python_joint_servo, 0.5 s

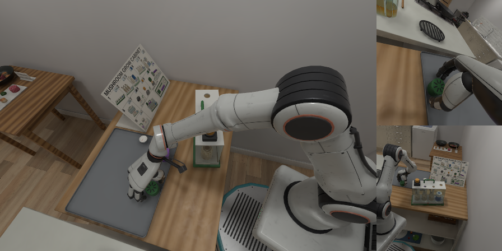R joints -13 34 103 46 44 -117, 603 253 40, -1 0 -100, 30 95 0, 72, tips 21 21 176, 34 114 178, 9 114 177, -14 57 94, -31 56 84. Torso joints 573. Base. Camera 341 312 791, 34 -46 -82, -83 -55 -4
arm.servo_j([-0.223, 0.590, 1.803, 0.809, 0.773, -2.041])
arm.gripper.move(0.072)
arm.move_thumb(0.021, 0.021, 0.176)
arm.move_index(0.034, 0.114, 0.178)
arm.move_middle(0.009, 0.114, 0.177)
arm.move_ring(-0.014, 0.057, 0.094)
arm.move_little(-0.031, 0.056, 0.084)
torso.move(0.573)
base.move(0.000, 0.000, 0.000)

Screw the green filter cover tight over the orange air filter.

arm.servo_j([-0.223, 0.591, 1.808, 0.823, 0.766, -2.054])
arm.gripper.move(0.065)
arm.move_thumb(0.021, 0.024, 0.176)
arm.move_index(0.034, 0.109, 0.178)
arm.move_middle(0.009, 0.109, 0.178)
arm.move_little(-0.030, 0.056, 0.085)
